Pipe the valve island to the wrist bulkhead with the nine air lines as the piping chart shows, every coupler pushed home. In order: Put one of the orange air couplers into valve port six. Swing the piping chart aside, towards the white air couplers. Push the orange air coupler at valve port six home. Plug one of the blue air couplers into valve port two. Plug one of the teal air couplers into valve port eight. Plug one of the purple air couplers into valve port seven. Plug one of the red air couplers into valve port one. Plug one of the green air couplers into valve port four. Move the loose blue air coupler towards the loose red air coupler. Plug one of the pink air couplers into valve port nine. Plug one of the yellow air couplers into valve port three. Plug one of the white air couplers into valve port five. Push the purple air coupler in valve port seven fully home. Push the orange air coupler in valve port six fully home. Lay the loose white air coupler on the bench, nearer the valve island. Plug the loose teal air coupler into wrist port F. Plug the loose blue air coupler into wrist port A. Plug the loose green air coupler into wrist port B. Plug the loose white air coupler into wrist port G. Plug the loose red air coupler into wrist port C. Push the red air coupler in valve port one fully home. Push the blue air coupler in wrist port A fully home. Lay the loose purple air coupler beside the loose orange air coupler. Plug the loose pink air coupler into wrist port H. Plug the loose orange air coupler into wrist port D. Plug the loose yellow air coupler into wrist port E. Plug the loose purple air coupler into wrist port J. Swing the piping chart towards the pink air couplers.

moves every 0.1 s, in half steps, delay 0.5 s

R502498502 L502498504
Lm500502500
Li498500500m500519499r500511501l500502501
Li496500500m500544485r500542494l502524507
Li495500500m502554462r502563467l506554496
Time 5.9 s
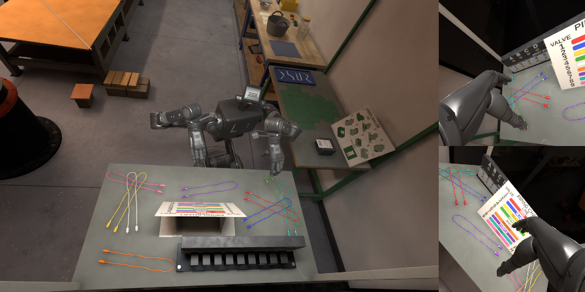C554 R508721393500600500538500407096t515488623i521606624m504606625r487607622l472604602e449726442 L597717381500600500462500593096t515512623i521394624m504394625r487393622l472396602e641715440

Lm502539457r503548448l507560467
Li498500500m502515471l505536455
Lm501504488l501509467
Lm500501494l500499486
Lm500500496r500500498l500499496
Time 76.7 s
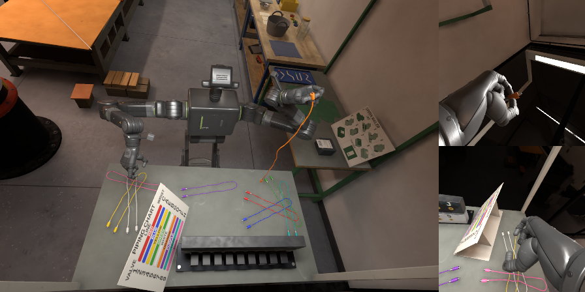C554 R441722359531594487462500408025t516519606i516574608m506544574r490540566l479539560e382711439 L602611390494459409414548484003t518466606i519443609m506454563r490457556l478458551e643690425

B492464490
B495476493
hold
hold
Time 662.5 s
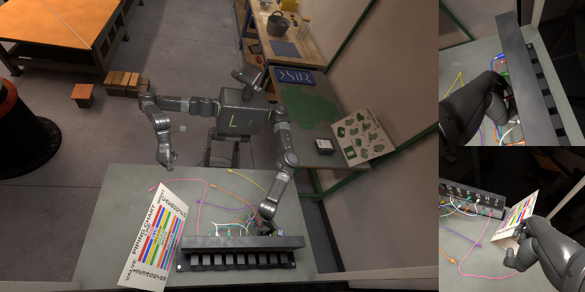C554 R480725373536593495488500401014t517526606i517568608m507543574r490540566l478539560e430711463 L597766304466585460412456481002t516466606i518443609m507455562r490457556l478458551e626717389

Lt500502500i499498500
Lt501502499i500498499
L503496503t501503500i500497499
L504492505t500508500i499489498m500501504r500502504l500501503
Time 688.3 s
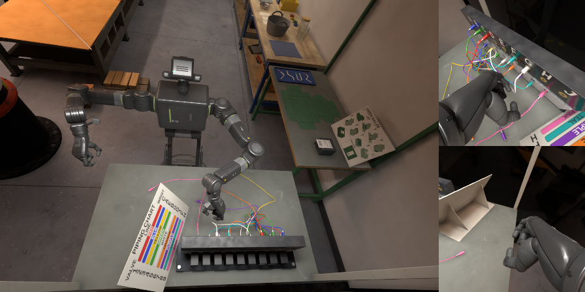C554 R390725370536593495487500401014t517526606i517568608m507543574r490540566l478539560e342711461 L530760323463590477411472535014t517474606i517432608m506457574r490459566l479461560e580717398

L496524538494540496500
L494524538494540496500
L496522538494538496500
L497524536492538496500
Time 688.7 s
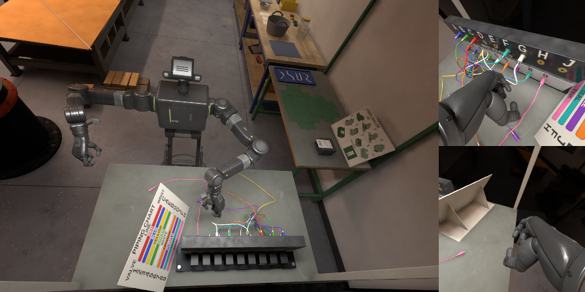C554 R390725370536593495487500401014t517526606i517568608m507543574r490540566l478539560e342711461 L528765331462591485422477558014t517474606i517432608m506457574r490459566l479461560e587719403

L497524536492540498500
L495526536492540498500e527502533
L495526536492540498500
L495528534492540498500
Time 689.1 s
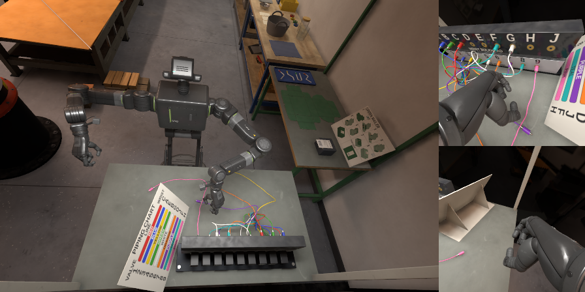C554 R390725370536593495487500401014t517526606i517568608m507543574r490540566l478539560e342711461 L527770339462592492440482578014t517474606i517432608m506457574r490459566l479461560e593721409

L497530530492538498500
L497532528492538500500
L497536524492538500500
L497544518492540502500
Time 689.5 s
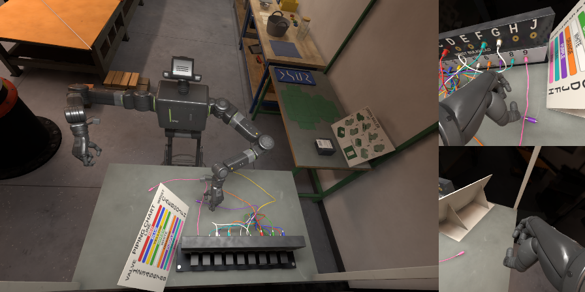C554 R390724370536593495487500401014t517526606i517568608m507543574r490540566l478539560e342711461 L526775346463593497463488592014t517474606i517432608m506457574r490459566l479461560e598723416

L500550510492538502500
L502546504492532502500
L502536500494524502500
L502520498
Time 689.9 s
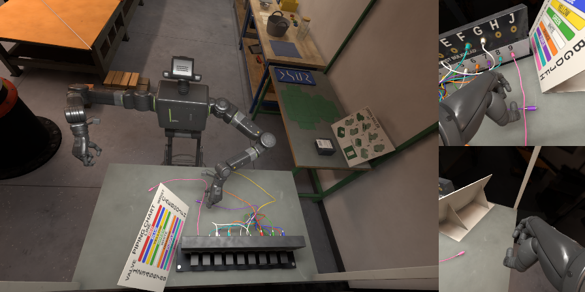C554 R390725371536593495487500401014t517526606i517568608m507543574r490540566l478539560e342711461 L525781352464593501488494599014t517474606i517432608m506457574r490459566l479461560e602724422

hold
L500500500500500500500
hold
hold
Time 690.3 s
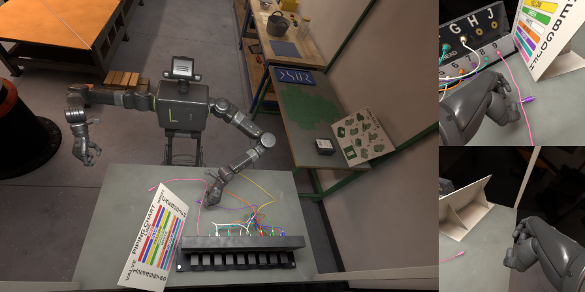C554 R390724371536593495487500401014t517526606i517568608m507543574r490540566l478539560e342711461 L524790354465593505512499599014t517474606i517432608m506457574r490459566l479461560e604726425

hold
hold
L500500498
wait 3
L486510503500502500500
L472520505
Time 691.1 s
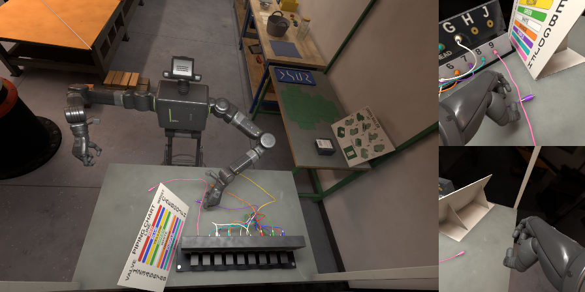C554 R390724371536593495487500401014t517526606i517568608m507543574r490540566l478539560e342711461 L524792354465593505516500599014t517474606i517432608m506457574r490459566l479461560e604727425

L462532506500504500500e479522477
L464536504500504500500e479520477
L472538505
L486534503
L498524502
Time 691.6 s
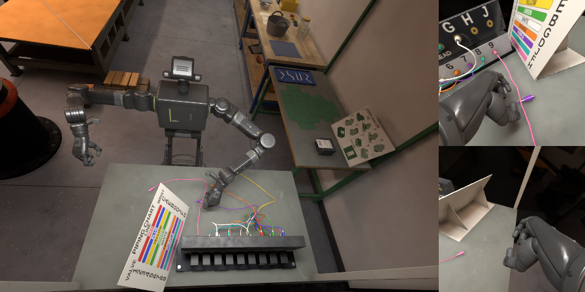C554 R390724371536593495487500401014t517526606i517568608m507543574r490540566l478539560e342711461 L524792353465593505516500599014t517474606i517432608m506457574r490459566l479461560e603728424

L502516502
L502508500
hold
hold
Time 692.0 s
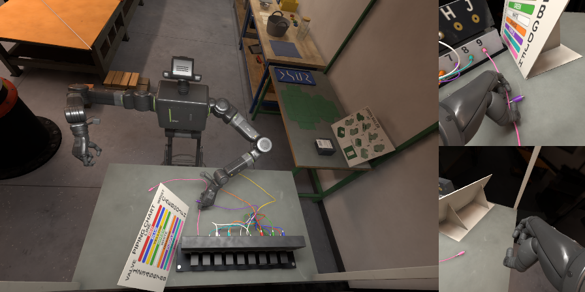C554 R390725371536593495487500401014t517526606i517568608m507543574r490540566l478539560e342711461 L516799355465593507519500598014t517474606i517432608m506457574r490459566l479461560e599732420

hold
hold
L502502500
hold
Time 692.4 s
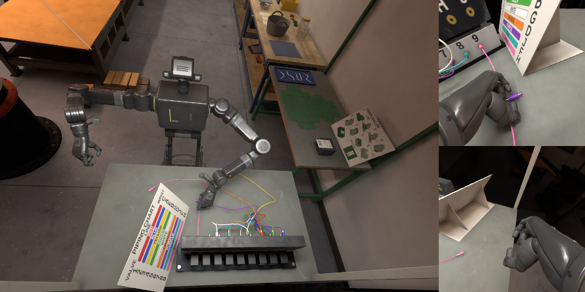C554 R390724371536593495487500401014t517526606i517568608m507543574r490540566l478539560e342711461 L516803355465593507519500598015t517474606i517432608m506457574r490459566l479461560e598734420

L500504500
hold
L500504502
L502498500t500500501
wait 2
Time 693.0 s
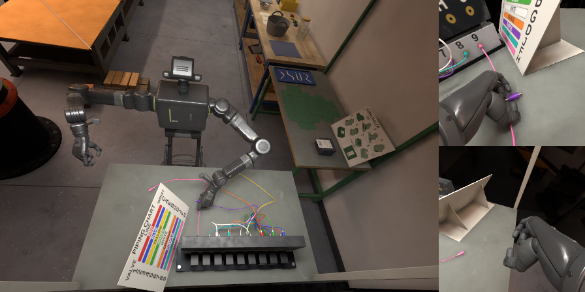C554 R390724371536593495487500401014t517526606i517568608m507543574r490540566l478539560e342711461 L516804355465593507519500598015t517474606i517432608m506457574r490459566l479461560e598734420

hold
hold
hold
L502500502t500495500i500505500
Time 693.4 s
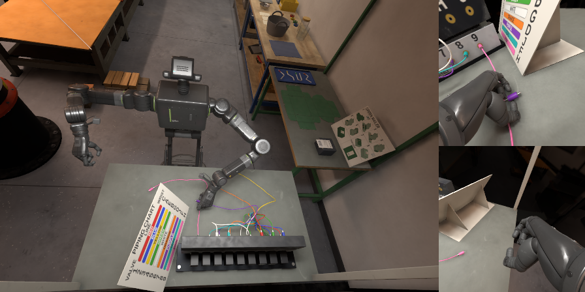C554 R390724371536593495487500401014t517526606i517568608m507543574r490540566l478539560e342711461 L516804355465593507519500598014t517473606i517432608m506457574r490459566l479461560e598735420

L502502502
Li500505500
Li501505500
Lt500499500i501505500
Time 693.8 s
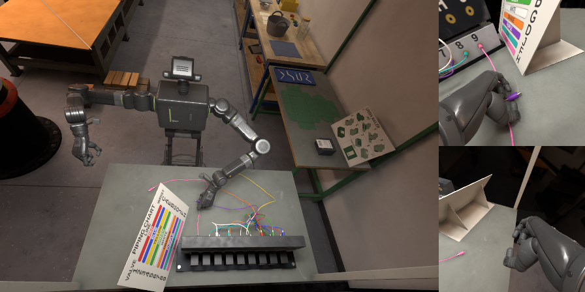C554 R390724371536593495487500401014t517526606i517568608m507543574r490540566l478539560e342711461 L516804355465593507519500598014t517474607i517432608m506457574r490459566l479461560e598734420

Lt500498500i501505500
Lt500497500i501505500
Lt500499499i500502499
Lt500492496i501508495m500500498r500500498l500500498
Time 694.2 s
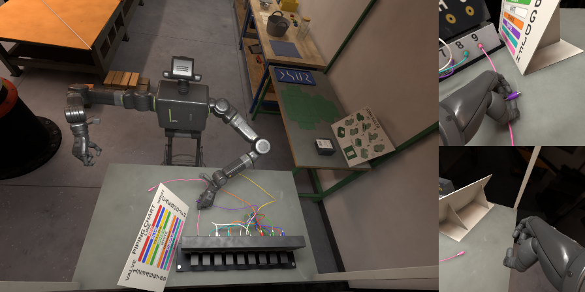C554 R390724371536593495487500401014t517526606i517568608m507543574r490540566l478539560e342711461 L516804355465593507519500598007t518469606i518437608m506457574r490459566l479461560e598735420

Lt501486493i502513492m500500497r500500497
L500498500t501490496i502510495m500500497r500500497l501500497
L500492500t500493498i500507497m500500497r500500497
L500484500m500500497r500500497l501499498
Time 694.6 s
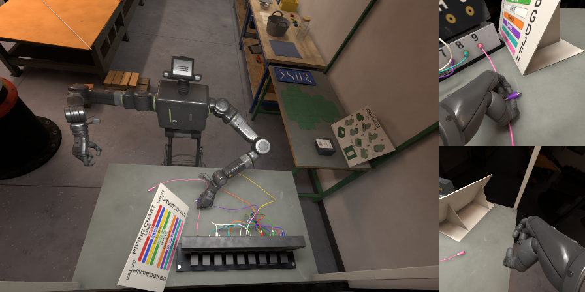C554 R390724371536593495487500401014t517526606i517568608m507543574r490540566l478539560e342711461 L516804355465593507519500598004t518468607i519442609m506457574r490459566l479461560e598735420

L502476500t501493497i501508496m500500497r500500497l500500498
L502468500t501492496m500500497r500500497l500500498
L502460498
L502462500m500500497r500499497l500499498
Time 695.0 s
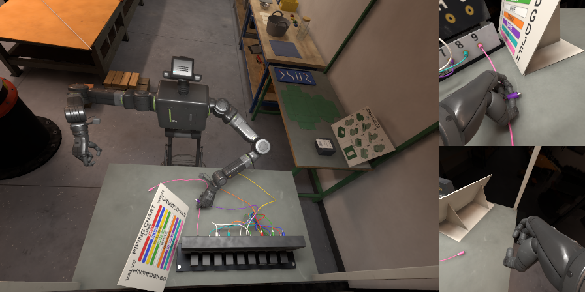C554 R390724371536593495487500401014t517526606i517568608m507543574r490540566l478539560e342711461 L516804355465593507519500598002t517466606i520443608m506457571r490459563l479461557e598735420

L502476500
hold
Lm500499498r500499499l500499498
hold
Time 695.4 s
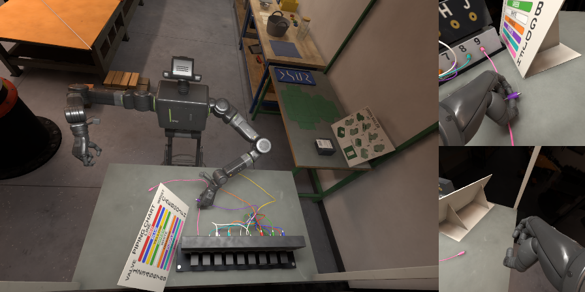C554 R390724371536593495487500401014t517526606i517568608m507543574r490540566l478539560e342711461 L516799355465593506518500598002t517466606i519443608m506456567r490460559l479460554e599733420

hold
Lr499499499
hold
L502490500502490500500
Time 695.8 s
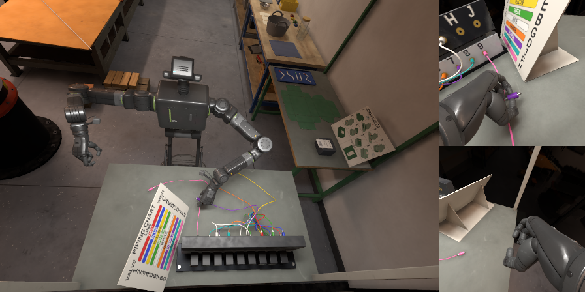C554 R390724371536593495487500401014t517526606i517568608m507543574r490540566l478539560e342711461 L516795355465593507519500598002t517466606i519443608m506456564r490458557l478459552e600731421

L502478500502480500500
L502464502504468500500
L502458502504462498500
L500456498506458500500
L500458494506458500500t501491495i501510495e485492477
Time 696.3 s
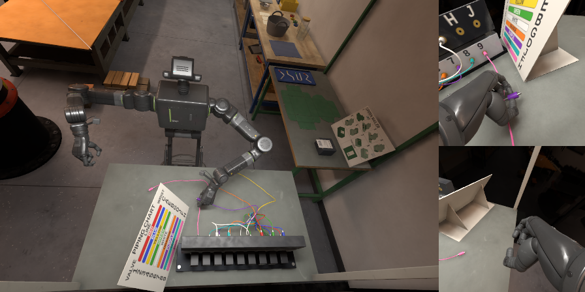C554 R390724371536593495487500401014t517526606i517568608m507543574r490540566l478539560e342711461 L516795355465593507519500598002t517466606i519443608m506455563r490457556l478459551e600731421

L499460488506456500500t502489495i502512494
L497462486506456500500t501491496i502510495
L497466480506458500500i501509495
L497468476506458502500t502489495i500511494
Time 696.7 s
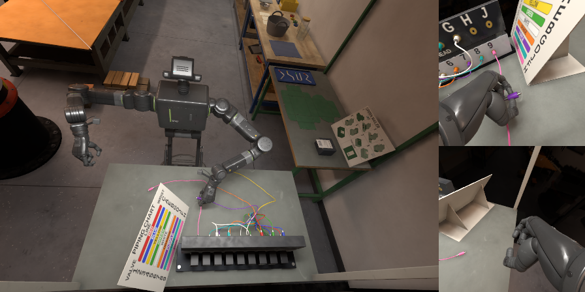C554 R390724371536593495487500401014t517526606i517568608m507543574r490540566l478539560e342711461 L516789355464593502500498600002t517466606i519443608m506455563r490457556l478459551e600731421

L495470474506458502500t502492496i501509495
L495470474506458502500
L495470470504458502500e458490458
L495472468504458502500
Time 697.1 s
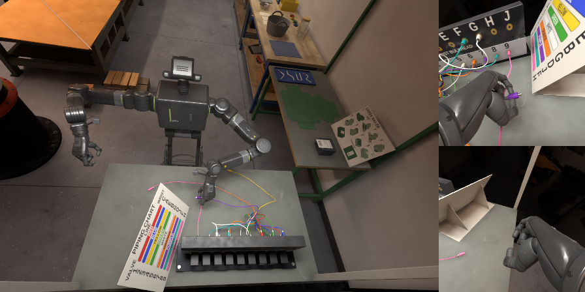C554 R390724371536593495487500401014t517526606i517568608m507543574r490540566l478539560e342711461 L516782353464593495471494595002t517466606i521444608m506455563r490457556l478459551e596730416

L493472468504456502500
L493472468504456504500
L493472466504456504500t501491496
L495474466504458504500t501492496
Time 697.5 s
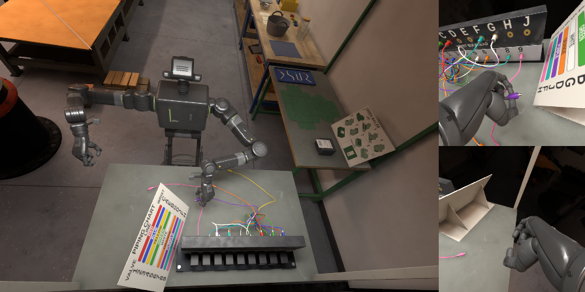C554 R390725371536593495487500401014t517526606i517568608m507543574r490540566l478539560e342711461 L515776347465593489445489583002t517466606i520443608m506455563r490457556l478459551e589731408

L493472466504458504500
L493474466502458504500e447486470
L494474464502458506500e445484470
L494476464502456504500e445484474
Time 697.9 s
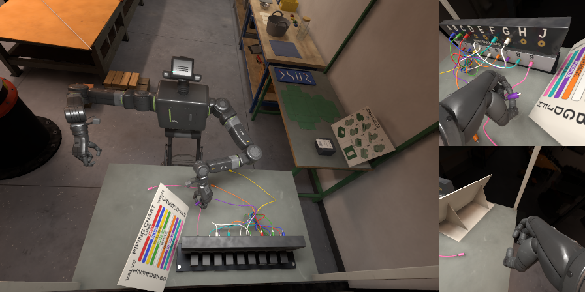C554 R390725370536593495487500401014t517526606i517568608m507543574r490540566l478539560e342711461 L513770341468593481423486563002t517466607i519443608m506455563r490457556l478459551e580729401

L494478462502456504500
L494480458500458506500
L496486448500458506500
L497494440500460506500
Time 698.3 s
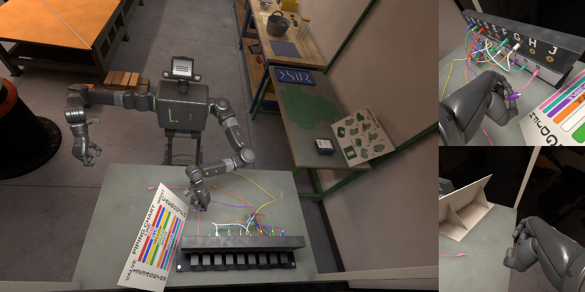C554 R390725370536593495487500401014t517526606i517568608m507543574r490540566l478539560e342711461 L512766334471592475409482538002t517466607i519443608m506455563r490457556l478459551e570728394

L497510436500470504500t502491496
L501524438t502489495i501511494
L504530450498496500500t502488494i502512493
L505524464t502486493i503514492
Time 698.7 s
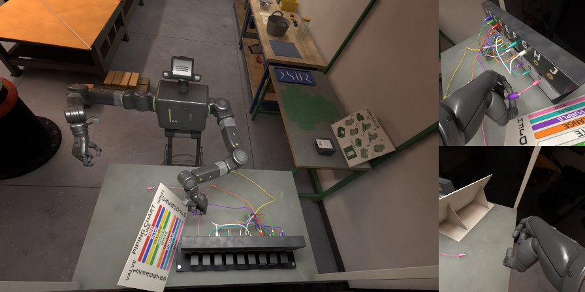C554 R390725370536593495487500401014t517526606i517568608m507543574r490540566l478539560e342711461 L510761325476592468403478510002t517466607i519443608m506455563r490457556l478459551e559725389

L503514480t502484492i503515491
Lt503483490i504516489
Lt503487493i503513492
Lt502492496i501509495m500499499l500499500
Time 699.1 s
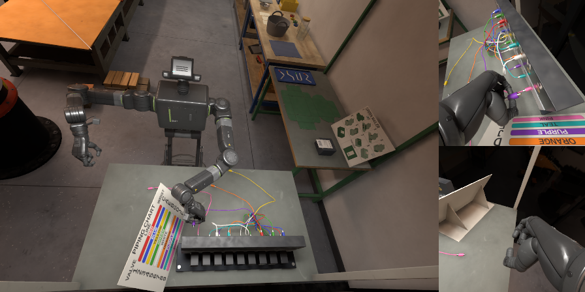C554 R390725370536593495487500401014t517526606i517568608m507543574r490540566l478539560e342711461 L510763313481591464404476490002t517466607i518443608m506455563r490457556l478459551e545723386

L504498502i502508496
hold
hold
hold
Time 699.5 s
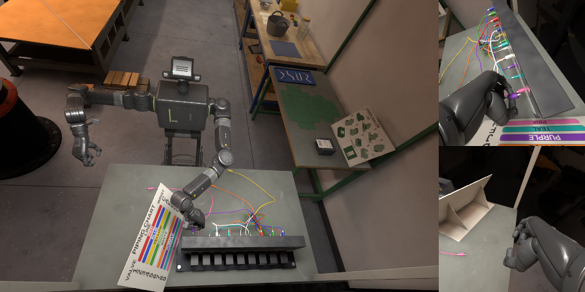C554 R390725370536593495487500401014t517526606i517568608m507543574r490540566l478539560e342711461 L510767307481591464404476490002t516466606i519444608m506455563r490457556l478459551e540723386

L504498504
hold
hold
hold
